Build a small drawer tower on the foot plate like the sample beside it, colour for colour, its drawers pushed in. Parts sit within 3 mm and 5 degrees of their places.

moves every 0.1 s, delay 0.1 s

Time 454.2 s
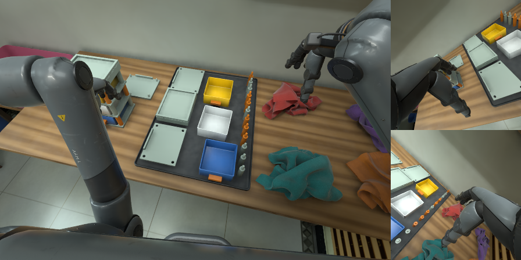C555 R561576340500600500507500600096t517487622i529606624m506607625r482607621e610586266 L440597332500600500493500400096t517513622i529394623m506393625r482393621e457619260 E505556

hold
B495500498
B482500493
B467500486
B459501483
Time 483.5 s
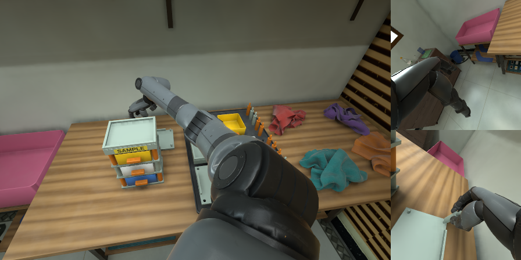C542 R433642420496600501401496510008t516536622i525559624m506560624r486543557e506585345 L385601216500600500588500452096t517513622i529394623m506393625r482393621e457623202 E439542

hold
R501497500 L500500501
R501492499
hold
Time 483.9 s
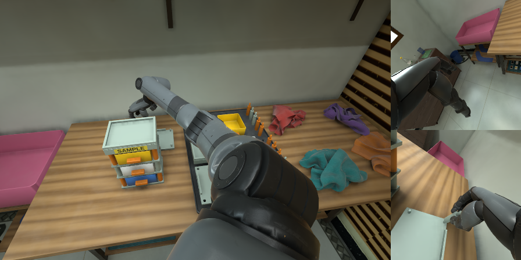C542 R434641419496600501401496510008t516536622i525559624m506560624r486543557e508585345 L385601216500600500588500452096t517513622i529394623m506393625r482393621e457623202 E439542

R500497500
hold
hold
hold
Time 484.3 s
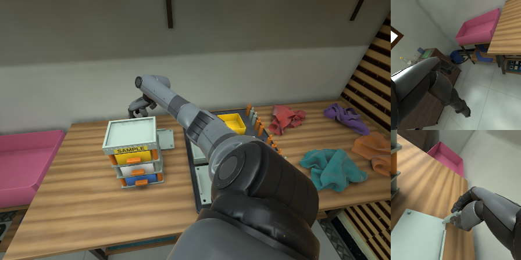C542 R434640419496600501401496510008t516536622i525559624m506560624r486543557e507585345 L385601216500600500588500452096t517513622i529394623m506393625r482393621e457623202 E439542

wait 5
R501499500
hold
hold
R500500500
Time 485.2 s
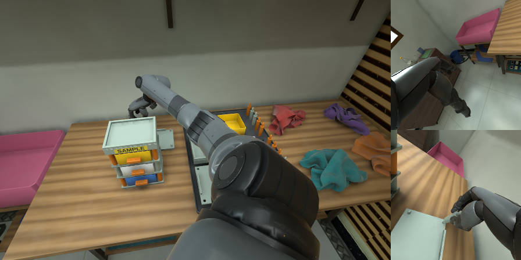C542 R434640420496600501401496510008t516536622i525559624m506560624r486543557e508585345 L385601217500600500588500452096t517513622i529394623m506393625r482393621e457623202 E439542

R500501500
R501502500
R502504499501500499500
R502505499
R500505500
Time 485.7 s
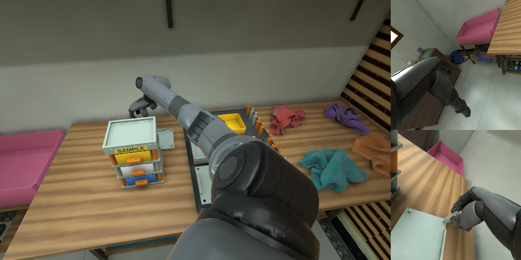C542 R435642419497600502401497510008t516536622i525559624m506560624r486543557e508586345 L385601216500600500588500452096t517513622i529394623m506393625r482393621e457623202 E439542

R500506500
R499506500
R500506500
R500505500
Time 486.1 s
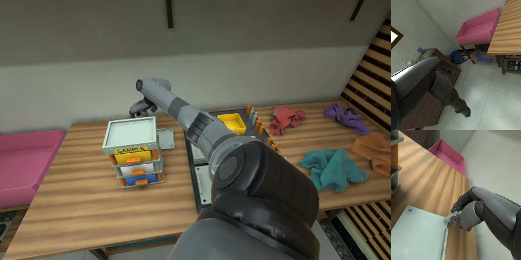C542 R434644420497600502401497510008t516536622i525559624m506560624r486543557e507586345 L385601217500600500588500452096t517513622i529394623m506393625r482393621e457623202 E439542

R500506499
R501505500
R501502500
hold
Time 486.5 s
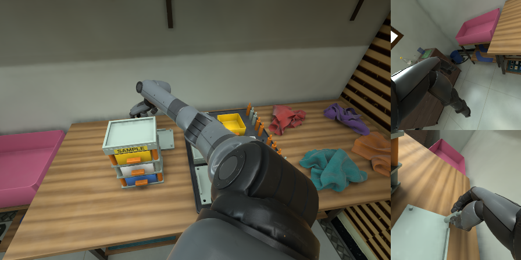C542 R434646420496600502401496510008t516536622i525559624m506560624r486543557e506586345 L385601217500600500588500452096t517513622i529394623m506393625r482393621e457623202 E439542

hold
Rt504521492i499489496m500487494
R501500500t501507498i500496499m500495498
Rt500499500i500501500m500501500
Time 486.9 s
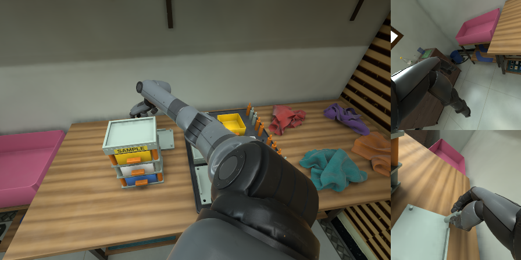C542 R434646419497600502401496510009t517535623i525560624m506560624r486543557e506586345 L385601217500600500588500452096t517513622i529394623m506393625r482393621e457623202 E439542

Rt500499500i500501500
R500499500t500499500i500502500m500502500
R500496500t500498500i500502500m500502500
R500487500t500493500i501506500m500506500r500499501
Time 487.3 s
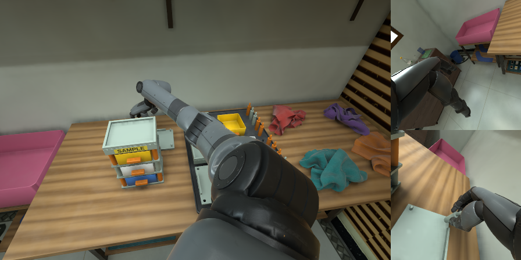C542 R435645419497600502401497510014t517533623i525562624m506563624r486543557e507586345 L385601216500600500588500452096t517513622i529394623m506393625r482393621e457623202 E439542

R500477500t500486500i501513500m500513500r500499505
R503469499t500488500i501511500m500510500r500497507
R508467499t500493500i501506500r500498507
R518472497m500501500r500499505
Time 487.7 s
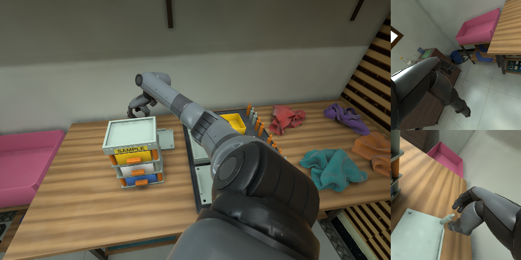C542 R436633419497600502401497510037t517520623i526574624m506574624r487540563e512585346 L385601217500600500588500452096t517513622i529394623m506393625r482393621e457623202 E439542

R529479496r500500503
R541486494i500500501
R549491493r500500501
R553496492499499500500
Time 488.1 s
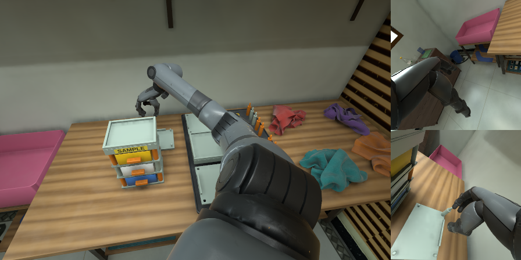C542 R453626417497600502401497511038t517520623i526574625m506574624r487540566e530588345 L385601216500600500588500452096t517513622i529394623m506393625r482393621e457623202 E439542

R553498492
R553500493499500499500
R554501493
R554502492
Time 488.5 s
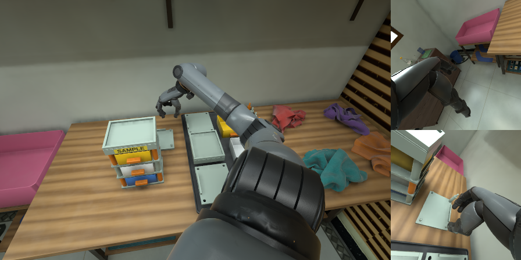C542 R476626414497600502401497510037t517520623i526574625m506574624r487540566e548589339 L385601216500600500587500452096t517513622i529394623m506393625r482393621e457623202 E439542

R553502492
R553501493499499499500
R554501493
R553501492e526496483
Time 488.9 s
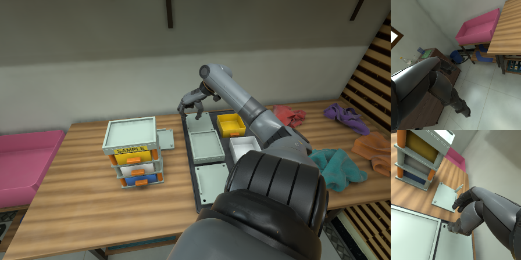C542 R503626410498600501400498510037t517520623i526574625m506574624r487540566e561589331 L385601216500600500588500452096t517513622i529394623m506393625r482393621e457623202 E439542

R553502492
R553501493499500499500
R553501493
R553501493
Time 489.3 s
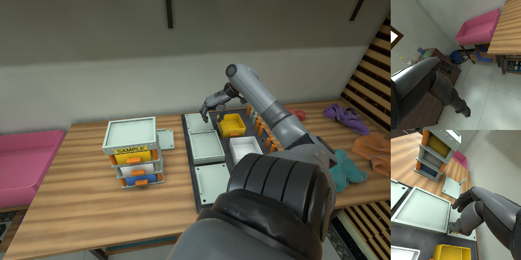C542 R524627407498600501400498510037t517520623i526574625m506574624r487540566e570588324 L385601217500600500587500452096t517513622i529394623m506393625r482393621e457623202 E439542

R553501493
R554501492499500499500
R554501493
R553501493
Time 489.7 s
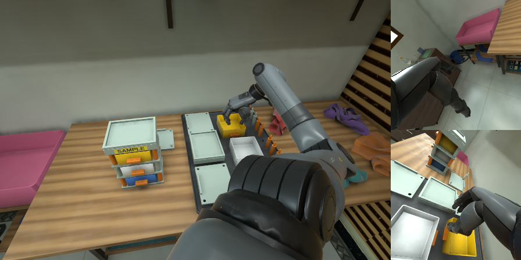C542 R548627404499600500400499510037t517520623i526573625m506574624r487540566e576586318 L385601217500600500588500452096t517513622i529394623m506393625r482393621e457623202 E439542

R552501493
R553503492
R552506493500499499500
R545512494
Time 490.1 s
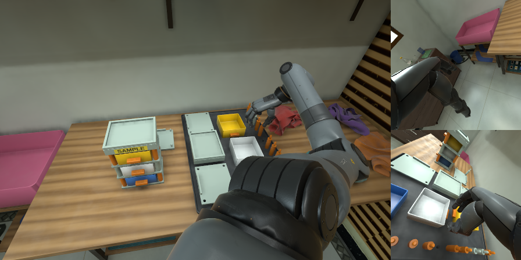C542 R573629401499600500400499509037t517520623i526573625m506574624r487540566e579583317 L385601217500600500588500452096t517513622i529394623m506393625r482393621e457623202 E439542

R536516495
R523518497
R511516499499500498500
R503509500
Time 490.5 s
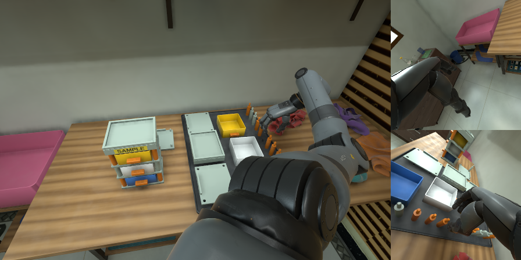C542 R582637400500600499400500509037t517520623i526573625m506574624r487540566e578581319 L385601216500600500588500452096t517513622i529394623m506393625r482393621e457623202 E439542

R500503500
hold
hold
hold
R500511499t500502501i500496500m500498501
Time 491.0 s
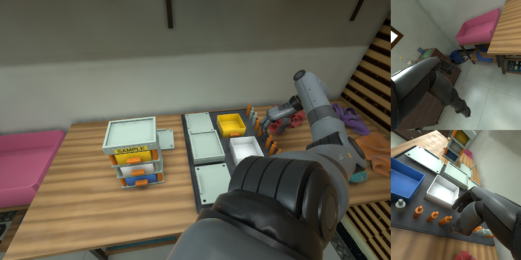C542 R582637400500600499400500509037t517520623i526573625m506574624r487540566e578582320 L385601217500600500588500452096t517513622i529394623m506393625r482393621e457623202 E439542

R501522498t500507501i499490500m500492501
R501525498t500511500i499487499m500488500
R500520499t500512500i499487500m500487500
R500513500t500511500i499494500m500494500
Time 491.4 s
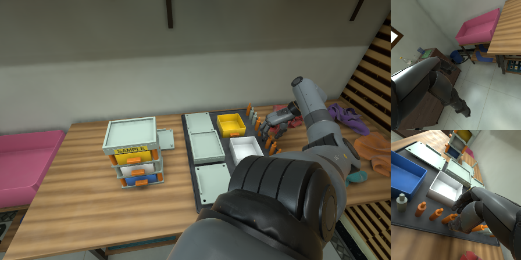C542 R582646399500600499400500509017t517529624i525561625m506563625r487540566e575584321 L385601216500600500588500452096t517513622i529394623m506393625r482393621e457623202 E439542

R500506500t500503500i500496500m500494500
R500502500t501504498i500496498m500496498
Rt502516494i499489496m500490495r500500498
R500501500500501500500t503527488i499486494m500487493r500500497
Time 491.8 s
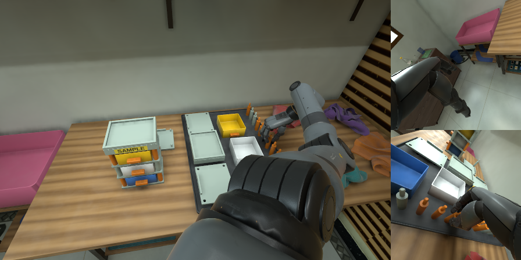C542 R582648399500600499400500509010t517532623i524557624m506559624r487540566e575585322 L385601217500600500588500452096t517513622i529394623m506393625r482393621e457623202 E439542

R500500500t503529487i499486494m500487493
R501497500t504530486i499485494m500486493r500500497
R500493500t504530486m500485492r500500497
R500490500t504529487e506495496
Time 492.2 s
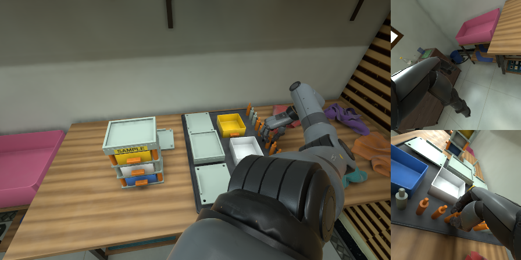C542 R582647399500600499400500510008t517534622i524557624m506560624r487540563e575584321 L385601216500600500588500452096t517513622i529394623m506393625r482393621e457623202 E439542

R500490500t504527488m500485493r500500497
R500494500t503525489i499486494m500486493
R500498500t503524490i499487495m500487494r500501497
Rt503522491i499488495 L500500500
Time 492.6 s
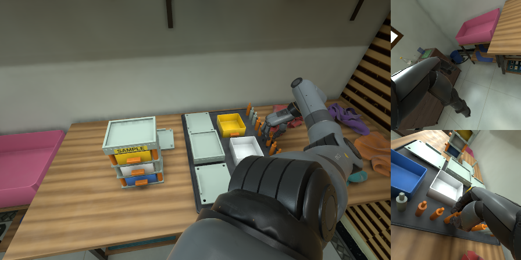C542 R582644399500600499400500510008t517534623i524557624m506560624r487540560e577583320 L385601217500600500588500452096t517513622i529394623m506393625r482393621e457623202 E439542

Rm500488494r500501498
Rt503521492i499489496r500501498
Rt502520492m500489495
hold
hold
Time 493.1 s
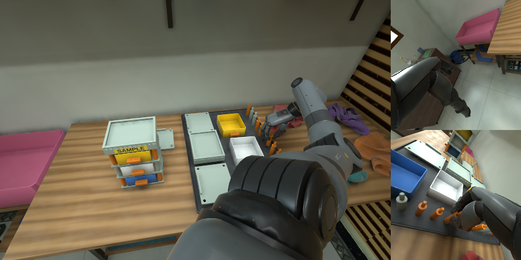C542 R582644399500600499400500510008t517534623i524557624m506560624r487542556e577583320 L385601216500600500588500452096t517513622i529394623m506393625r482393621e457623202 E439542

R499488500500499500500
R496476501500498500500t503522491i499488495m500488494r500501500
R489470505500497500500
R481471509500496500500
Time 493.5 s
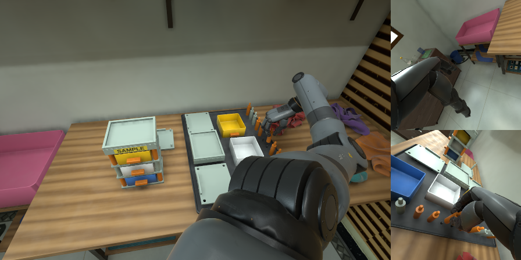C542 R580636400500600499400500507008t517534623i524557624m506560624r486543556e578581320 L385601217500600500588500452096t517513622i529394623m506393625r482393621e457623202 E439542

R471476514500495500500
R463482517500494500500t503523491m500487494
R457490520500494501500
R452495523500494501500
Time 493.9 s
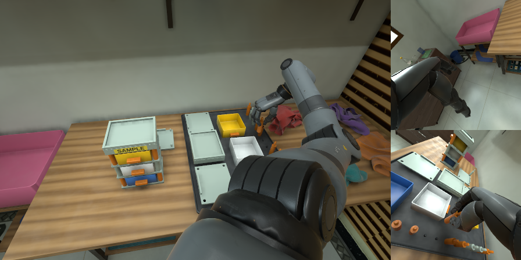C542 R565628407500600500400500499008t517534623i524557624m506560624r486543556e574579326 L385601216500600500588500452096t517513622i529394623m506393625r482393621e457623202 E439542

R450499524501493500500
R450500524501493500500
R450501522500493501500
R449501520500492501500
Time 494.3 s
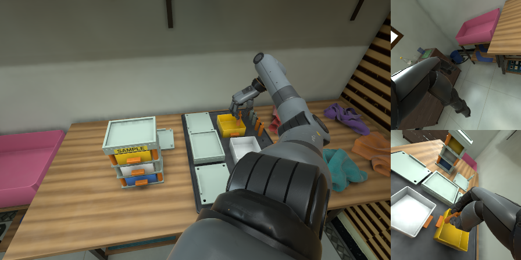C542 R543628418500600500401500488008t517534623i524557624m506560624r486543556e561578337 L385601216499600500588500452096t517513622i529394623m506393625r482393621e457623202 E439542

R448501517501492501500
R448501514501492500500
R448502509501492500500
R448502505501493501500
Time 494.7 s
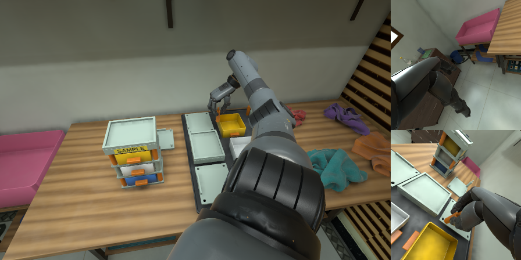C542 R519628424500600500403500475008t517534623i524557624m506560624r486543556e545576346 L385601216499600500588500452096t517513622i529394623m506393625r482393621e457623202 E439542

R448502501500493501500
R448501497500492501500
R448502492500492501500
R448502487500493500500e487509499
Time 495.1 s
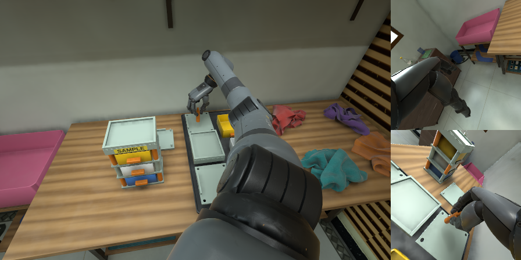C542 R496629422499600500407499464008t517534623i524557624m506560624r486543556e533578348 L385601216500600500588500452096t517513622i529394623m506393625r482393621e457623202 E439542

R448501483501492501500e491511497
R450502479501492501500e491512497
R451503476500493501500e489513496
R452502474500493501500
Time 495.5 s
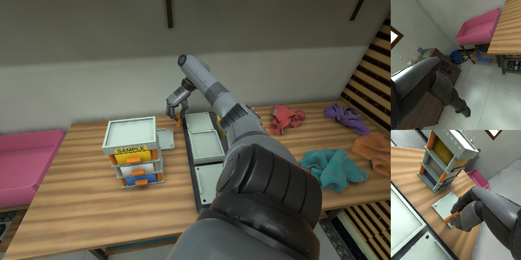C542 R474631413498600501412499453008t517534623i524557624m506560624r486543556e529583347 L385601216499600500588500452096t517513622i529394623m506393625r482393621e457623202 E439542

R452502473500493501500
R452502473499493501500
R452505473499493501500
R454508473500493500500
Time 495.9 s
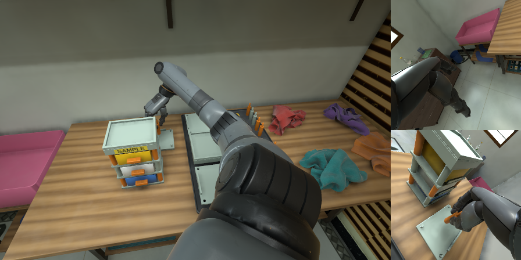C542 R453632401497600500417498444008t517534623i524557624m506560624r486543556e521588345 L385601216500600500588500452096t517513622i529394623m506393625r482393621e457623202 E439542

R461513477500495500500
R470517483500496501500
R483518490500497501500
R493515496500498501500
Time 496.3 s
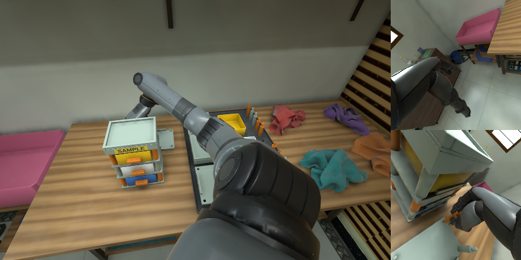C542 R440639394497600500421498439008t517534623i524557624m506560624r486543556e513590343 L385601216500600500588500452096t517513622i529394623m506393625r482393621e457623202 E439542

R498508499
R500502500
hold
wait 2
R500501501
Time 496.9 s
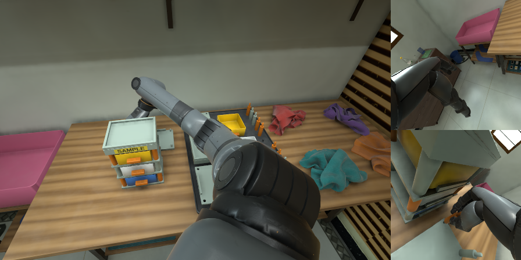C542 R439641393496600500422497438008t517534623i524557624m506560624r486543556e512591343 L385601216500600500588500452096t517513622i529394623m506393625r482393621e457623202 E439542

R500502501
R499503500
R499504500
R500505500
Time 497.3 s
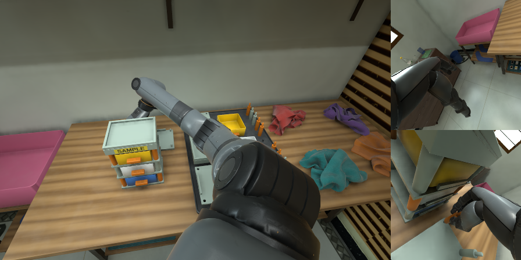C542 R439642393496600500422497438008t517534623i524557624m506560624r486543556e511591343 L385601216500600500588500452096t517513622i529394623m506393625r482393621e457623202 E439542

R500505500
R500505500
R500505500
R500505500
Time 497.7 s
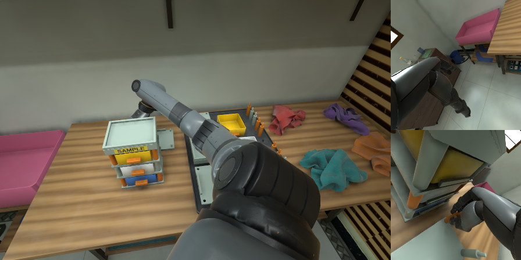C542 R439644393496600500422497438008t517534623i524557624m506560624r486543556e511591343 L385601216500600500588500452096t517513622i529394623m506393625r482393621e457623202 E439542

R500505500
R500504500
hold
hold
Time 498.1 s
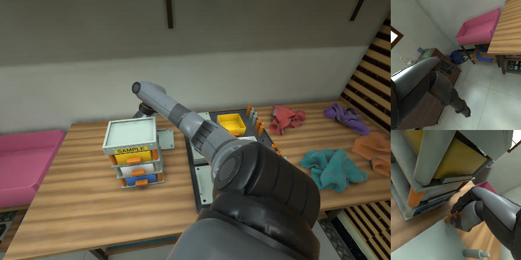C542 R438646394496600500422497438008t517534623i524557624m506560624r486543556e510591342 L385601216500600500588500452096t517513622i529394623m506393625r482393621e457623202 E439542

hold
Rt501512496i500494497m500493497
Rt500499500i500499500m500499500
R500499500i500501500m500501500
R500498500t500499500i500502500m500502500
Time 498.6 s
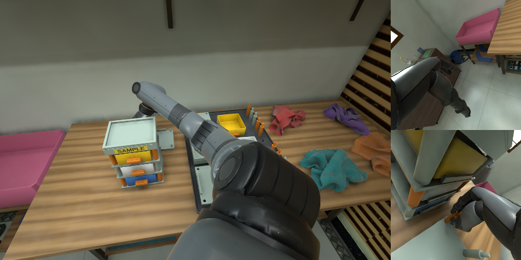C542 R438646394496600500422497438010t516532623i524557624m506560624r486543556e510591343 L385601216500600500588500452096t517513622i529394623m506393625r482393621e457623202 E439542

Rt500499500i500502500m500502500
R500496499t500498500i500503500m500503500
R500487499t500491500i501512500m500509500r500499504
R501477500500501500500t500488500i501514500m500512500r500497506
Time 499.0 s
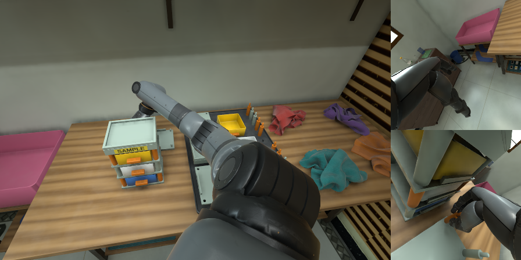C542 R439644393497600500422497438015t516530623i525560624m506563625r486543556e511591343 L385601216500600500588500452096t517513622i529394623m506393625r482393621e457623202 E439542

R503472501500504500500t500491500m500509500r500497507
R508472503500508500500r500499506
R518479506500513500500r500500504
R528487509500516500500r500500503
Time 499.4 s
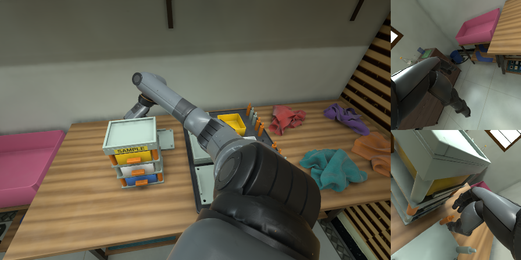C542 R441633394496600500416497445037t516520623i526573624m506574625r487540564e519591343 L385601216500600500588500452096t517513622i529394623m506393625r482393621e457623202 E439542

R533493511500518500500t501500501
R533497511499519500500
R533498511499519500500
R532499510500518499500
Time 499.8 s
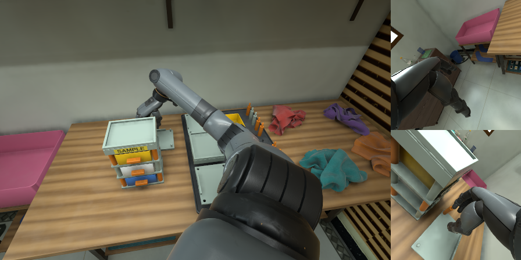C542 R455630399497600500404497471037t517520624i526573624m506574625r487540566e534594340 L385601216500600500588500452096t517513622i529394623m506393625r482393621e457623202 E439542

R531500510500518499500
R530500510500519500500
R529500510500519500500
R529499510500519500500
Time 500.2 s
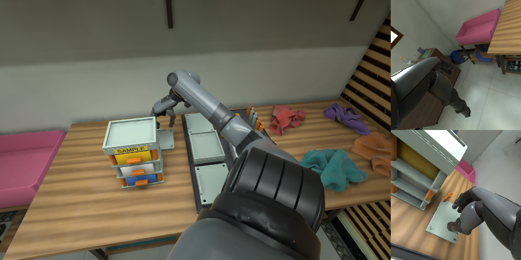C542 R469630404498600501400498499037t517520624i526573624m506574625r487540567e545597335 L385601216500600500587500452096t517513622i529394623m506393625r482393621e457623202 E439542

R528499510500518500500
R528499509500518499500
R528500509500519499500
R528500509500519500500
